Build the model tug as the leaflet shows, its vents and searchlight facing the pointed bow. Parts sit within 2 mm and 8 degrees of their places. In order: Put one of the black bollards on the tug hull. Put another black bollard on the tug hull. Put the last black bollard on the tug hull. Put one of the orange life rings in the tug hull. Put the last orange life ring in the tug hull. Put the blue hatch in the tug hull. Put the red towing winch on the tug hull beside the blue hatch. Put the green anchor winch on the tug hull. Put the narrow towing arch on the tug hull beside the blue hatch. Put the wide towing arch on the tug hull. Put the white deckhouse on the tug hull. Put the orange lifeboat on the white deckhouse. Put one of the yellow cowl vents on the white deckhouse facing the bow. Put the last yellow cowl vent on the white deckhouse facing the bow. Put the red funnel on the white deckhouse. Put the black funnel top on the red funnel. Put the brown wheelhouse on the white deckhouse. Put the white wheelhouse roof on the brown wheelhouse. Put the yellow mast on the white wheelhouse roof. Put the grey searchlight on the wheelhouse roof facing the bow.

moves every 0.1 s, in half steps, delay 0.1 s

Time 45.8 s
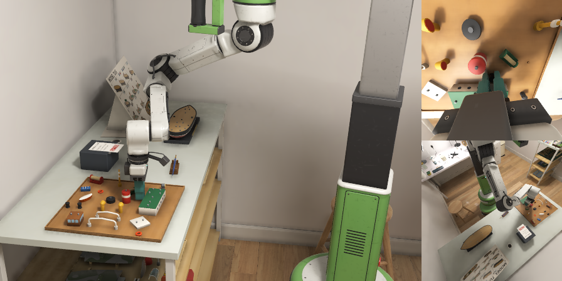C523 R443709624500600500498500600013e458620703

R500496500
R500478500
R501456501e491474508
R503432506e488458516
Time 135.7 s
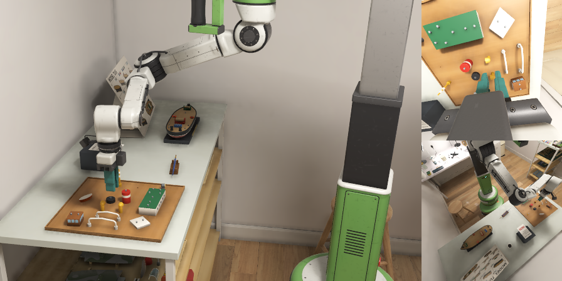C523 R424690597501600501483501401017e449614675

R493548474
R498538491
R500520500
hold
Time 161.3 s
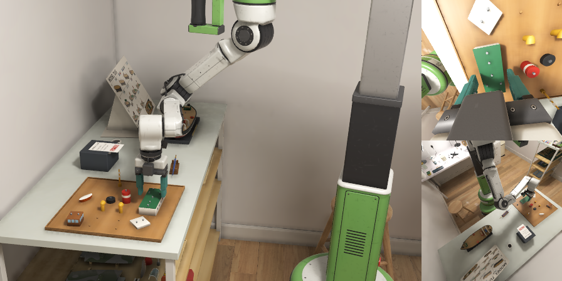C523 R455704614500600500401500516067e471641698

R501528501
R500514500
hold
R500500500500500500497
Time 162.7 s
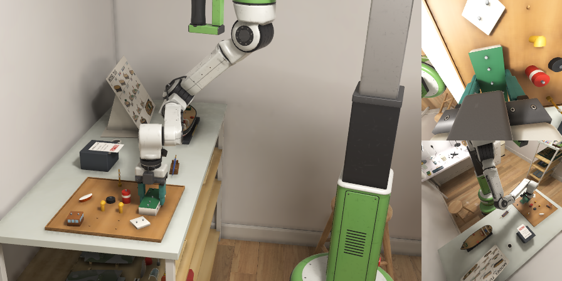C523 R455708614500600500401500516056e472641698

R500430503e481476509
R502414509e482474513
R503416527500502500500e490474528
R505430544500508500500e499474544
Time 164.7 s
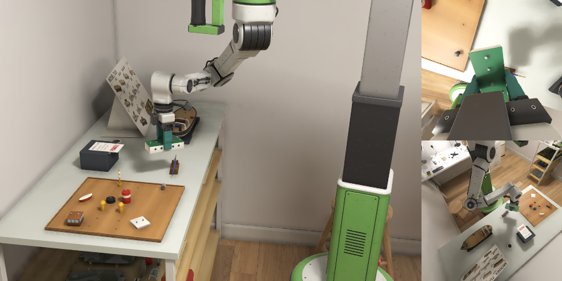C523 R461682676500600500464500593056e515631744

R508500571501538501500
R508500571503538500500
R506498573501538499500
R507498574500540500500
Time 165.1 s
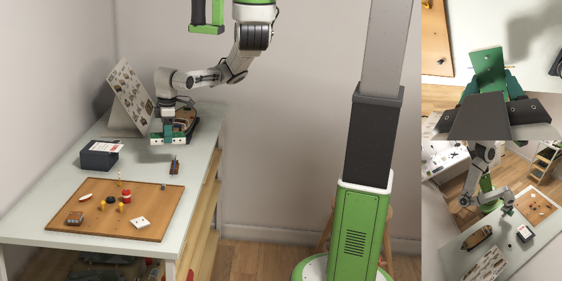C523 R462682691500600500492500600056e528630747

R508498571500540500500
R508500571500538500500
R506500573500538500500
R507498574500538500500
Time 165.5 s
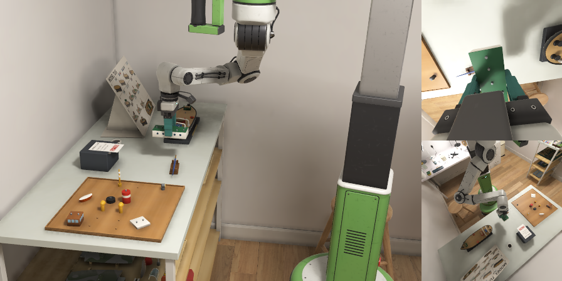C523 R464682707500600500521500598056e540630747

R508498571500538500500
R506500573503538500500e533494500
R506500573503538500500
R507498574500538500500
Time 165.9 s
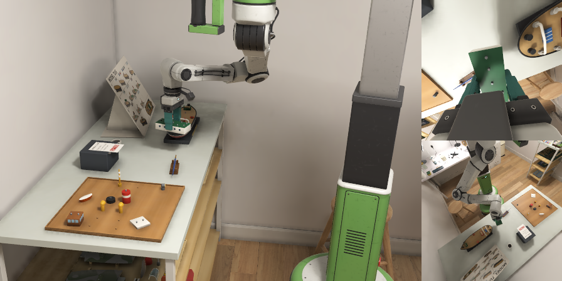C523 R465682723500600500548500588056e548629747

R508498571500540500500
R508498571500538500500
R508500571500538500500
R507498574500538500500
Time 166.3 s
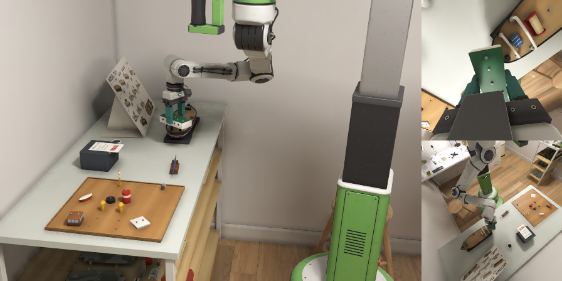C523 R467682738500600500571500571056e552630745

R506498573500538500500e507496502
R506498573501538501500e506494503
R508500571503540500500e501496501
R508498571501540499500
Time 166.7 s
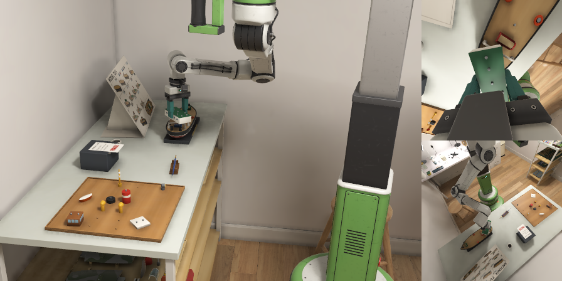C523 R468682754500600500588500547056e553629746

R506498573500538500500
R506500573501538501500
R506500573501538501500
R508498571500538500500e487490509
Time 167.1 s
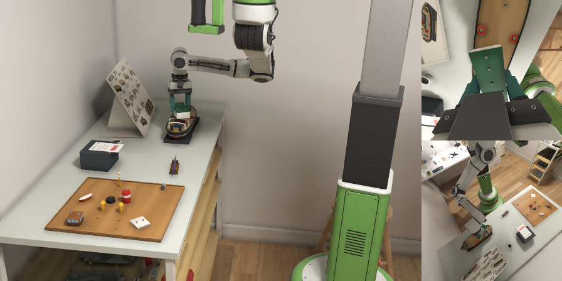C523 R470682772500600500599500516056e551629746

R508500571500538500500e485488511
R508504571501536501500e482490510
R505516563501528501500
R506526551501518499500
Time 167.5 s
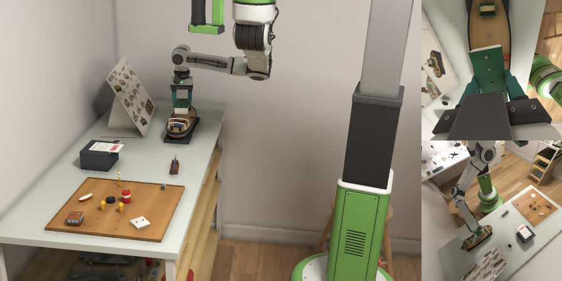C523 R471683785500600500600500493056e548627748

R503532530501508499500
R501530510
R501520501
hold
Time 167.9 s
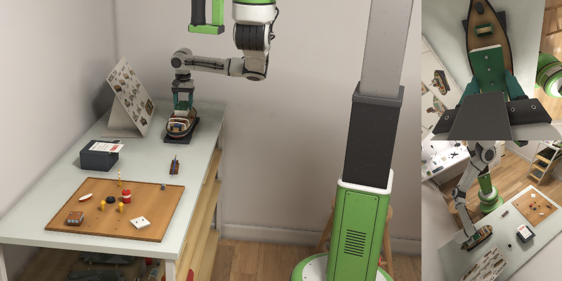C523 R472689790500600500599500487056e546628747

hold
hold
hold
R501508499
R501518499
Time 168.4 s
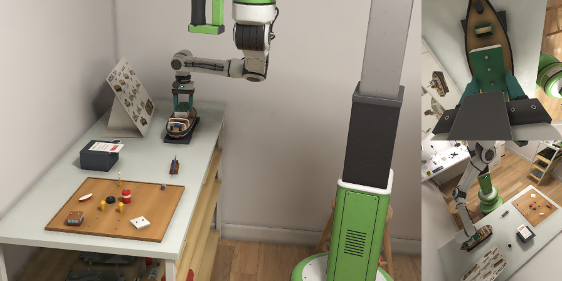C523 R472690790500600500599500487056e546629747

R500518500
R500512500
hold
hold
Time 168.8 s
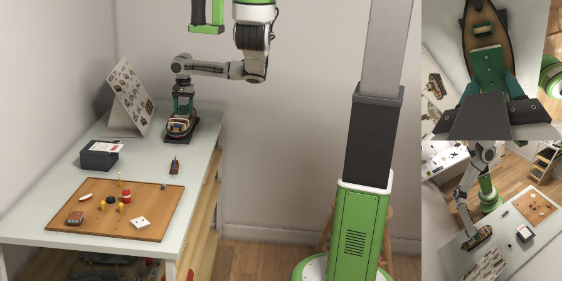C523 R472693790500600501599500487056e545630746

hold
hold
R500502500499500501507
R500504500
R499504499
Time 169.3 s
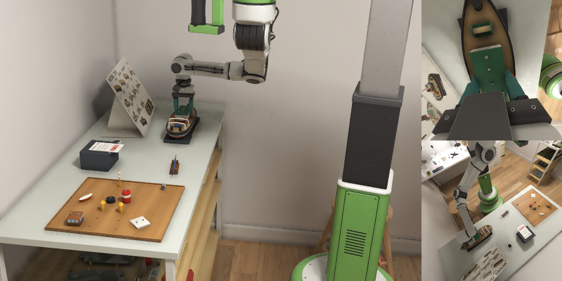C523 R472694790500600500599500487056e545630746

hold
hold
hold
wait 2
R500480500e505488509
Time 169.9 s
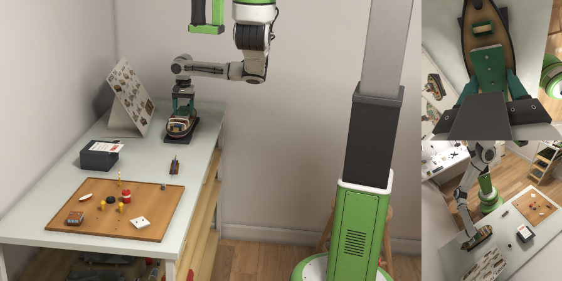C523 R471694790500600500599500487063e545631746

R501460499
R499452493
R493460480500496500497
R481474455500482500500
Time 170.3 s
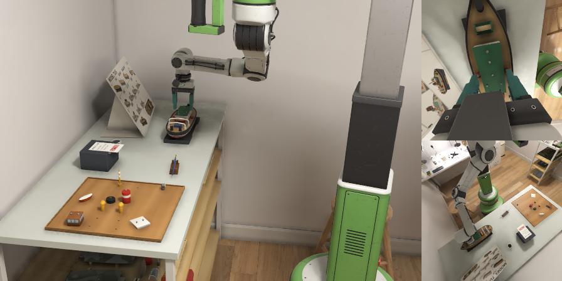C523 R471686788500600500599500488063e547628748

R471488432500470500500e499502499
R465498419499464499500e493502498
R463500417499462499497e490504498
R463500415500460500497e486508496
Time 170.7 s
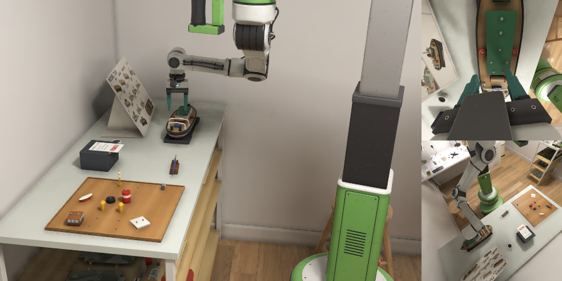C523 R464684772500600500599500513058e546629747

R463500415500460500497e483506499
R463500415500460500497e479504500
R463498415500462500497e473504500
R463498415500462500497e467504500
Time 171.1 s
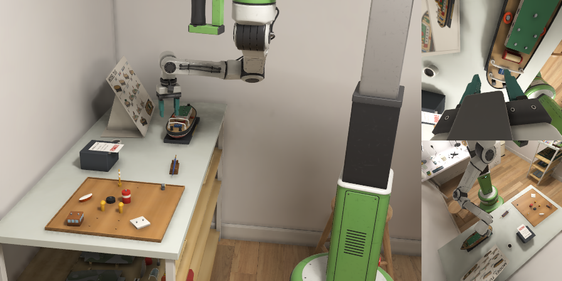C523 R456684754500600501591500541052e541630747

R463500415499460499497e463502501
R462500416497460500497e460500501
R463500415499462501497e457500501
R465500416500462500497
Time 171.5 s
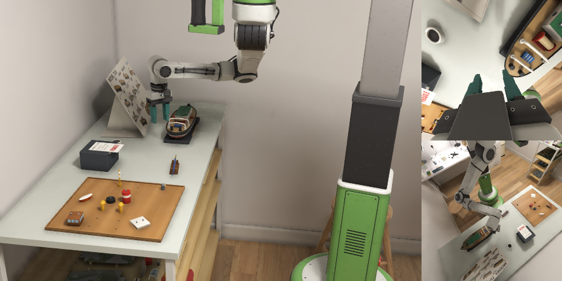C523 R448684735500600500575500566046e533630747

R465500416500462500497
R463498415500460500497
R463500415500460500497
R462500416500462500497e437494492
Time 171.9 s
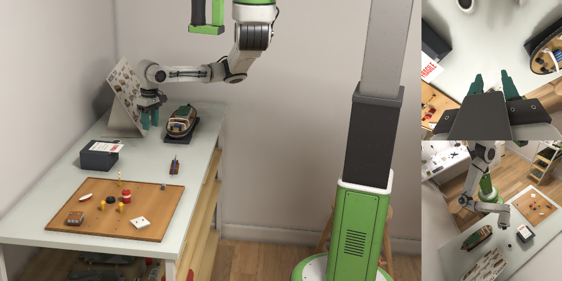C523 R440684717500600501552499585040e521630746

R463500415499462501497e434492489
R463498415499460501497e433492485
R465498416500460500497e430494479
R463500417500462500497e428492476
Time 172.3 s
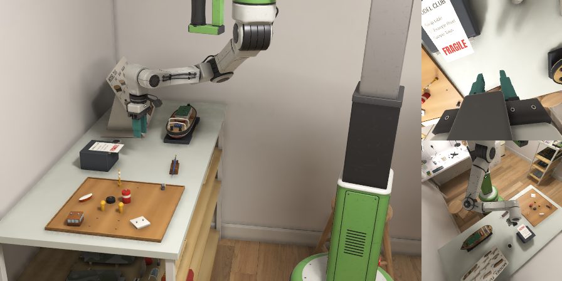C523 R432684699500600500526500597034e506629742

R462500416500462500497
R463498415499462501497
R463498415499460501500
R465500416500460500500
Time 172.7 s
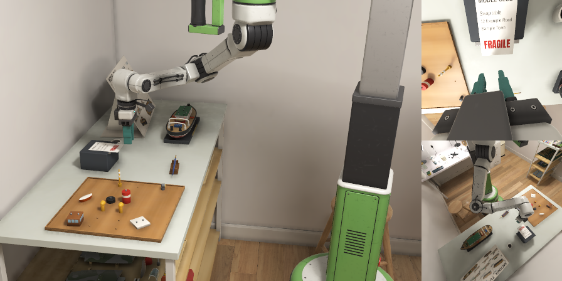C523 R424684681500600500497500600030e490627735

R463500415500462500500e427484455
R463500415500462500500e429480454
R462498416499462501500
R463498415499460501500
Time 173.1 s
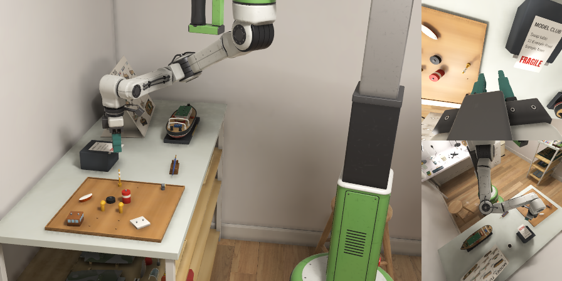C523 R416685662500600500468500595030e475624725

R465498416500460500500
R465500416500462500500
R462502416500462500500e444478432
R463506415499460501500e447476429
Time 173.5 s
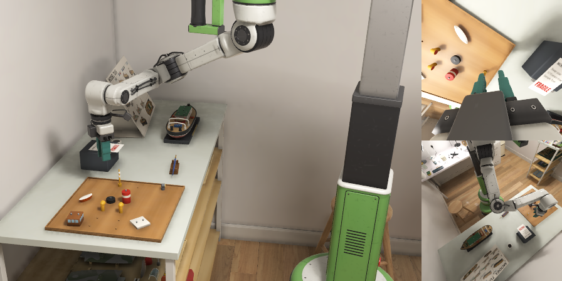C523 R408685644501600500442500582030e462620710

R465510416499462501500
R466522420500466500500
R467536425500472500500
R473554441
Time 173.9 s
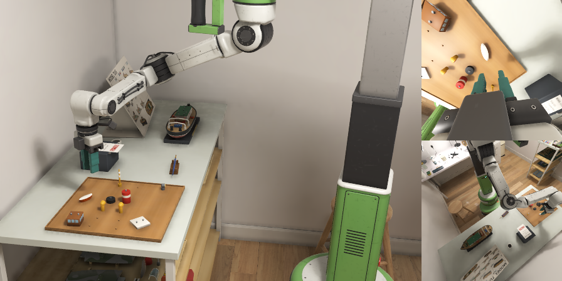C523 R401690627501600500423500564030e454618693

R484566461499496501500
R491560481e503520465
R497544494e504512483
R500522500
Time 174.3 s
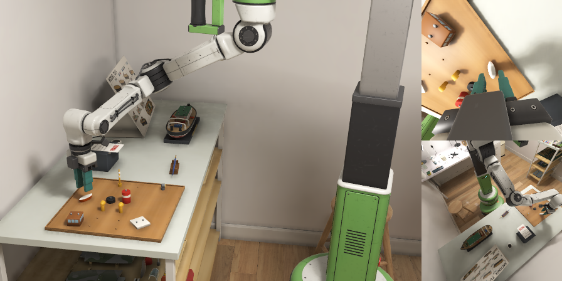C523 R398702621501600500422500563030e453622684

hold
R501500501
hold
hold
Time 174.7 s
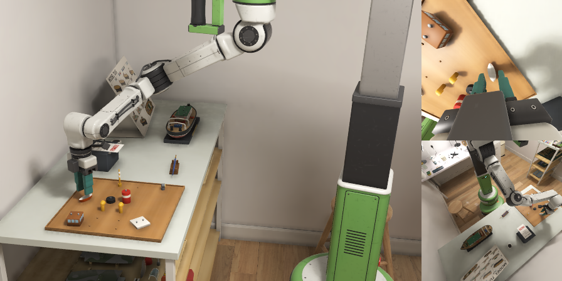C523 R399703621500600500422500563030e454622684

hold
R500510500
R500520500
R501524499
R501520501501500501497
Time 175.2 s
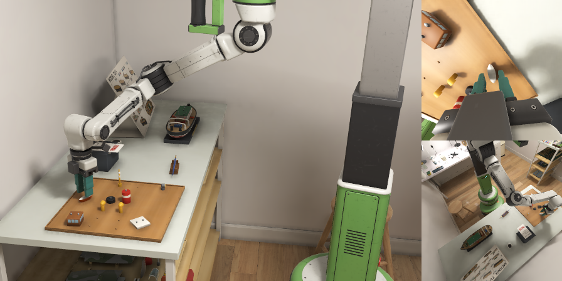C523 R398705621500600500422500563030e454624682

R501516501
R500510500
R500504500
hold
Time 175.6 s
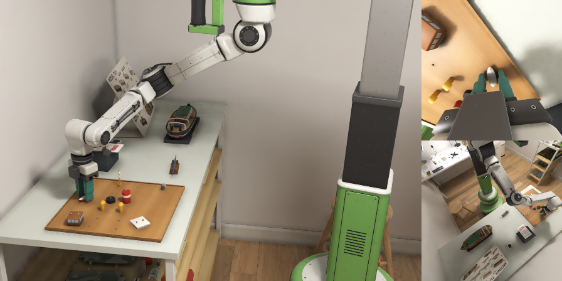C523 R399709621500600500422500563027e455625681

R500500500500500500497
hold
R501500499500500500497
hold
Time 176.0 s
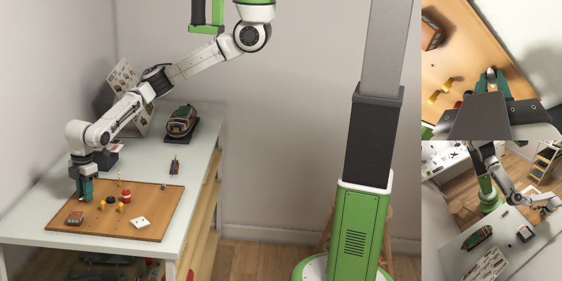C523 R399709621500600500422500563021e455625681

R500498500500500500497
hold
R500498500500500500497
hold
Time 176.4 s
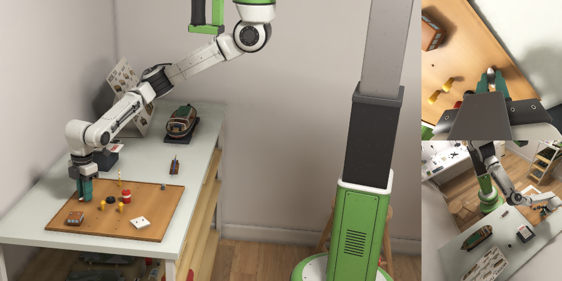C523 R399709621500600500422500563018e455625681

R500496500500500500497
R500480500
R501458501500500500497
R504430507e490470533
R508410515e489462545
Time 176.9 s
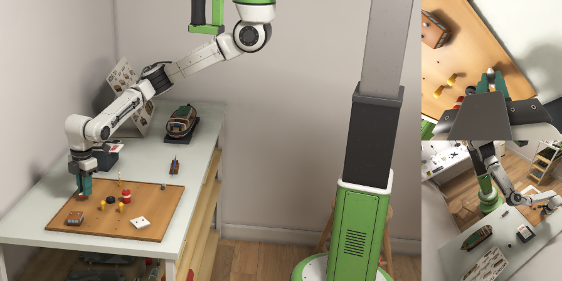C523 R399700622500600500422500563017e454622685

R513402532500502500500e495462561
R522408548499506499500e505468571
R532426571499512499500e520478587
R541450587500518500500e533492594
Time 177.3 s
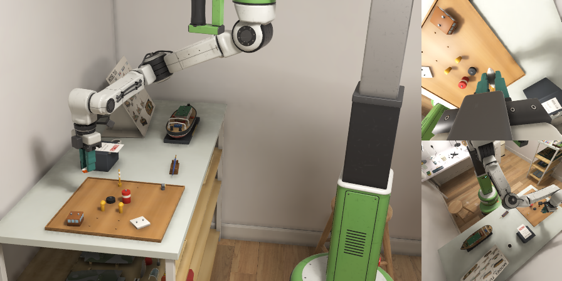C523 R403681632500600500425500566017e455615701

R546474599501520499500e547504595
R549490602501520499500e558510591
R548500604500520497500e566512588
R548502604499520499500e571510584
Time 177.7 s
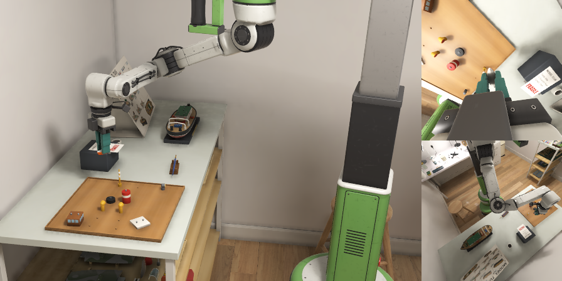C523 R413678653500600500436500577017e467617720

R548500604500520500500
R550500603501520499500
R549500602501522499500
R547500603500522500500e583498562
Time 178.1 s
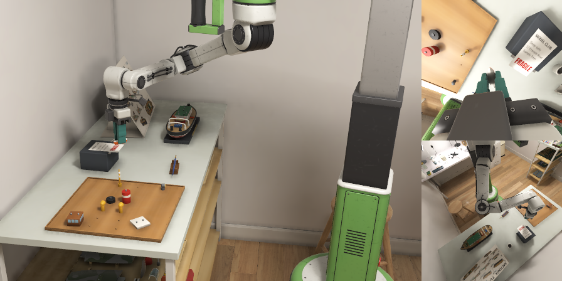C523 R423678675500600500448500586017e484619736

R548500604500520500500
R547498603501520499500
R547500603501520499500
R547500603500520500500e590488540
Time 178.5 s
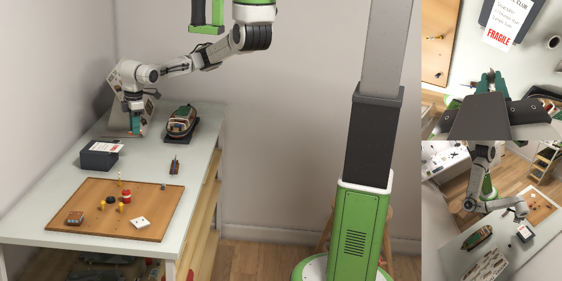C523 R434678698500600500462500592017e503618748

R547498603500520500500
R549498602501520499500
R547500603500520497500
R547500603500520500500
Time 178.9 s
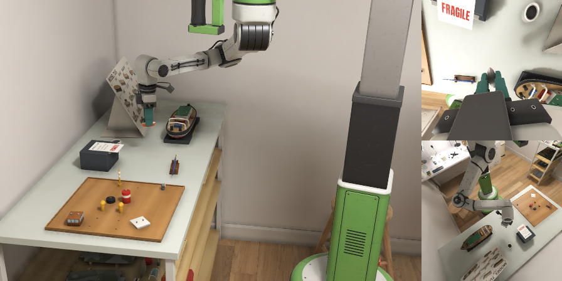C523 R444678720500600500476500597017e522616754

R547500603500520500500e579484513
R549498602500520500500e572480511
R548498604500520500500e568482506
R547498603500520500500e561486502
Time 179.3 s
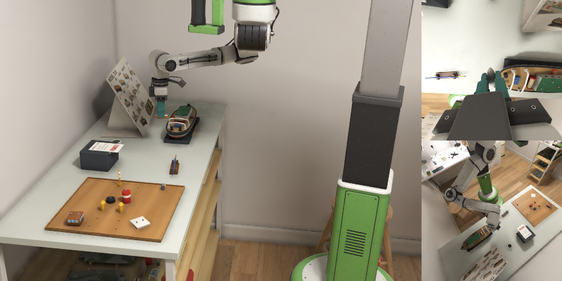C523 R454678742500600500491500600017e539612756

R547500603501520499500e554486500
R547500603501520499500e545488500
R547500600500520500500e540488499
R545500594500520500500e534488499
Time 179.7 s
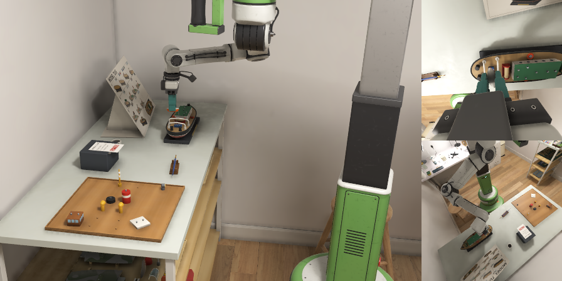C523 R464678764500600500506500600017e549610756

R536506576501514499500e523494498
R524514554501508499500e511500498
R513524529501504501500e504508496
R505528512
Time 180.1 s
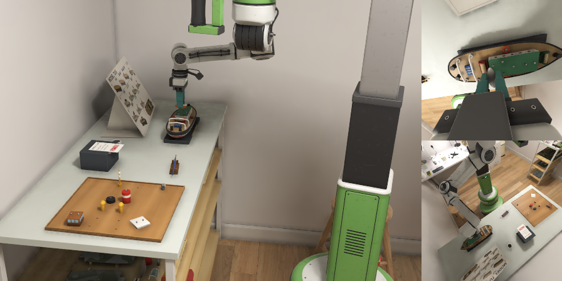C523 R470681777500600500514500599017e552609756

R501518501
hold
hold
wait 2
R499510499
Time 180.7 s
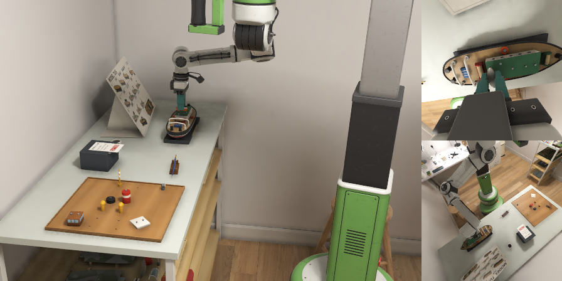C523 R470683777500600500514500599017e552611755

R499520499
R499520499
R501514499
hold
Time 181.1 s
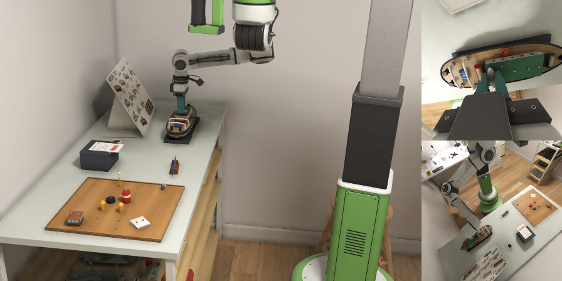C523 R470687777500600500514500599018e552613754

R500502500
hold
hold
R500502500500500500508
R500504500
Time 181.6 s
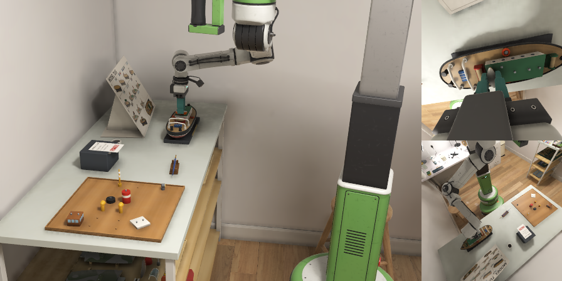C523 R470688777500600500514500599017e551613754

hold
hold
hold
hold
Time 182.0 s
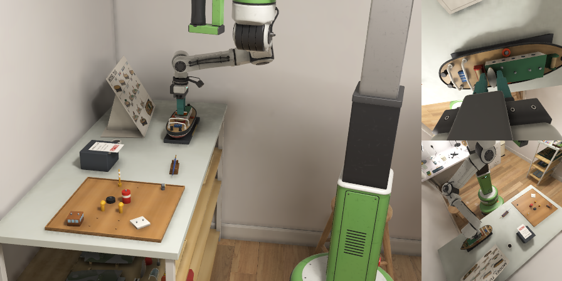C523 R470688777500600500514500599025e551613754

R501500499
hold
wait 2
R499484499
R497468494
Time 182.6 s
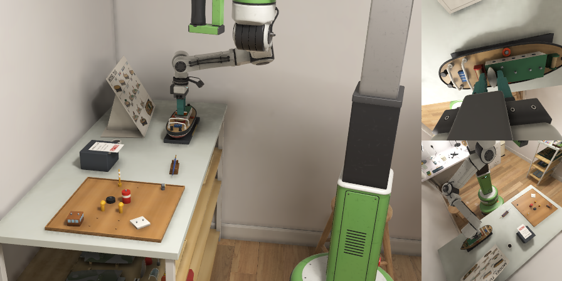C523 R470687776500600500514500599025e552613754

R493468474
R484480450
R474492424e489506499
R471498405e480512499
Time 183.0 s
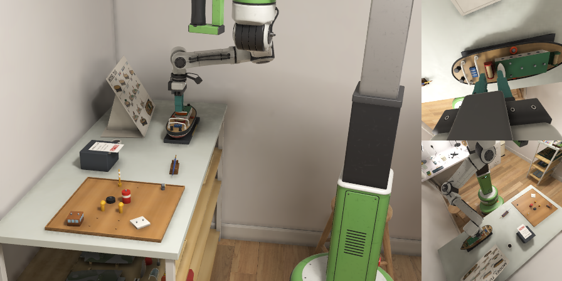C523 R466682766500600500514500599025e551613755

R467500395e475520496
R466500391e466524495
R466500391
R466500391
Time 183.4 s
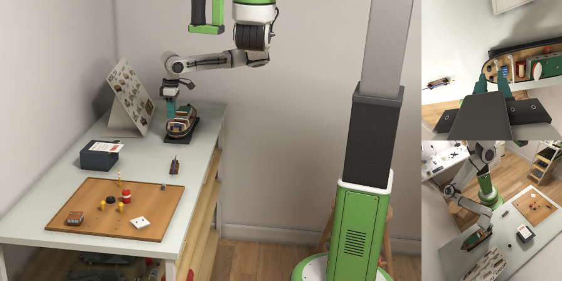C523 R459682743500600501514500599025e545617754

R466498393
R467500392
R466500391499502499500e434526487
R466500391e429524484
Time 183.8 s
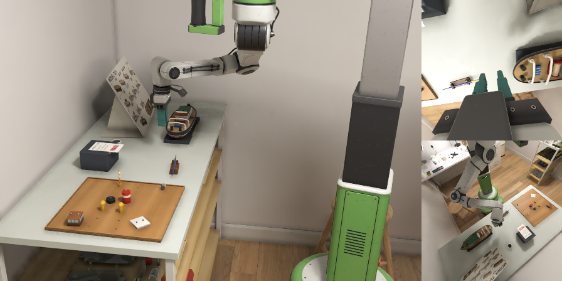C523 R452682720500600500514500599025e532624751

R466500391e426526478
R467500392e424528472
R465500392e421528466
R466500391e419528460
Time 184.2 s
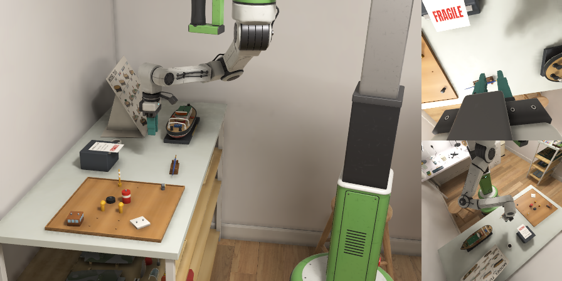C523 R445682697500600500515500599025e515629745

R466500391e410508466
R466500393e404490468
R466498393e409498456
R467498392e415512439
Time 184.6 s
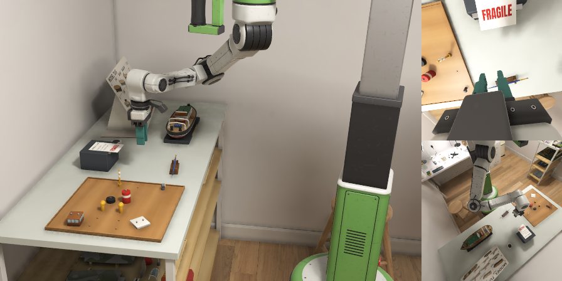C523 R437682674500600500515500599025e495630736

R466500391e420514432
R466500391e423510427
R467500392e428508423
R467500392499502501500e431502420
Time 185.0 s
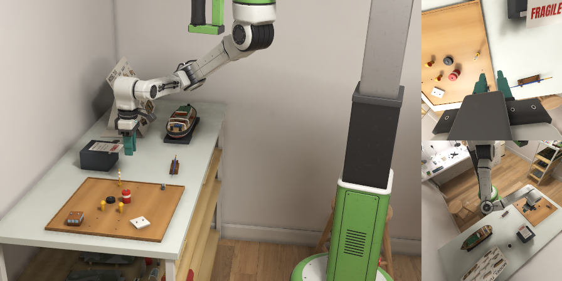C523 R430682650501600500515500599025e478632720

R466500393
R465498392
R466504391
R466510393e448488407
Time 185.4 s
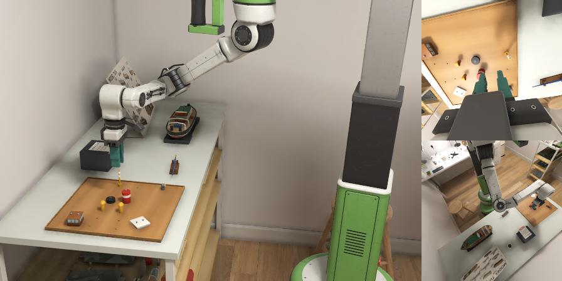C523 R423683627501600500515500599025e465632701

R468524399e458488409
R471538408e471494411
R478556431e487504429
R484566458e506522446
